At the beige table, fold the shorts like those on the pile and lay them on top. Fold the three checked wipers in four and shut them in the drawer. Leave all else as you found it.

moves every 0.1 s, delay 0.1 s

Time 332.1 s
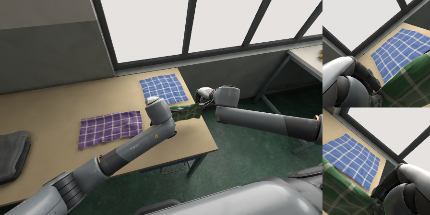C553 R547640368498600508477491597000t517543621i524557625m506556624r487552621e616566275 L492640354498600508524509403000t517454620i525440624m506442624r487446621e433608262 E486552

R502516494512500503500 L501516494511500503500e494501497
R503519491514500504500 L501519491513500503500
R504517489513500503500 L502517489513500503500
R504516487510500502500 L503515487511501503500
R504514486508500502500 L503513486508501502500
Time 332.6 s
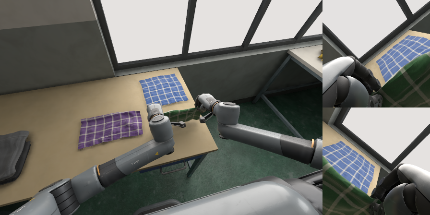C553 R547647365493596529477471593000t517543621i524557625m506556624r487552621e615580262 L493647351493595529523530407000t517454620i525440624m506442624r487446621e430611256 E486552

R504512485506500502500 L503512485506500501500
R504511483506501502500 L504512483505500501500
R505511481506501502500e490520482 L504512481505500501500
R505513480505500501500e488519481 L504512481505500501500
R505514481504499501500e485520480 L504513481505500501500
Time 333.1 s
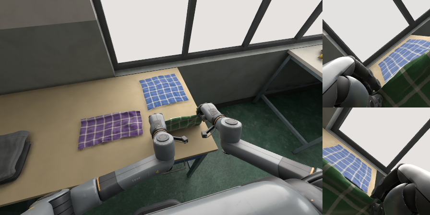C553 R549652357491592538478461590000t517543621i524557625m506556624r487552621e613588249 L495652344491592538522539411000t517454620i525440624m506442624r487446621e429613252 E486552

R504516481504500501500e483521480 L504515481504500501500
R504518480504500501500 L505518480503500501500
R505518480504500502500 L505519480503500501500
R505519480503500502500 L505518479503500501500
R504519480503500501500 L504518480503500501500e502501498
